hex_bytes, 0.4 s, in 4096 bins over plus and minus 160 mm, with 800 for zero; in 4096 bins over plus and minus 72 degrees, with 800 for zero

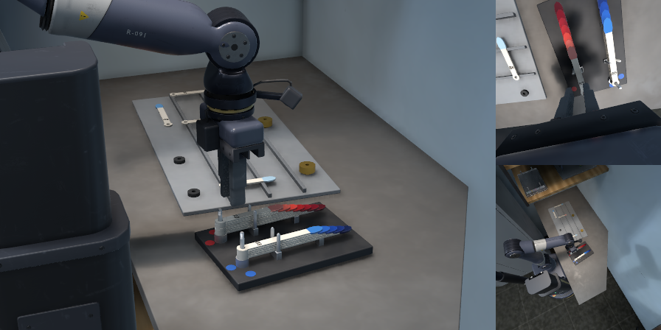R -27 537 1030, 1 100 0, 44 0 -90, 21. Base. Camera 1402, 0 43 90, 100 1 0

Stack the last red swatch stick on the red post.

90A4337DE8017FB828CF5800800800
